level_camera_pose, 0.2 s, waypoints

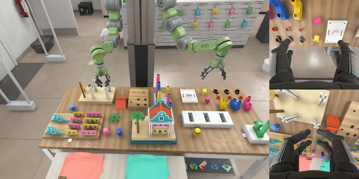R -255 785 920, -2 100 -3, 99 2 15, 15, tips 18 -16 147, 18 15 147, -18 16 147, -18 -16 146. L 530 785 964, 0 100 0, -100 0 7, 126, tips 18 74 147, 18 -74 147, -18 -74 147, -18 74 147. Base. Camera 986, -3 68 73, 100 4 0
R436696480498600497599502515015t500500500i500500500m500500500r500500500 L633696491500600500400500507126t500500500i500500500m500500500r500500500 B500500500

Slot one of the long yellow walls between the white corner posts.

R436696480498600497599502515016t500499500 B501496503
